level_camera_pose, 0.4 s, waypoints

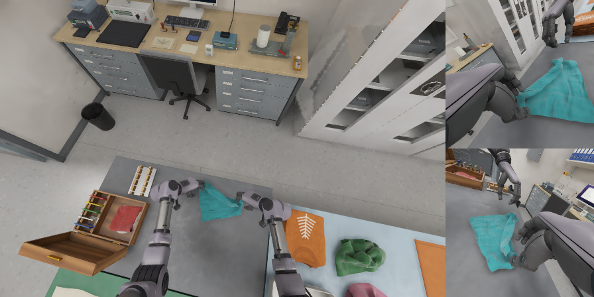R 99 922 106, -28 96 -9, -70 -14 70, 35, tips 15 22 124, 23 72 125, 5 72 125, -11 40 66, -27 38 59. L -134 926 167, 21 97 -12, -75 8 -65, 35, tips 15 -22 124, 23 -72 125, 5 -72 125, -11 -40 66, -27 -37 59. Base. Camera 1819, 0 91 41, 100 0 0
R525730276472596491430486570035t500500500i500500500m500500500r500500500l500500500 L467731292521597488425508435035t500500500i500500500m500500500r500500500l500500500 B500500500

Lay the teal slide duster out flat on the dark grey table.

R520738267489599488405493530035r500501500 L476740269516598491424507436036m500499500r500499499
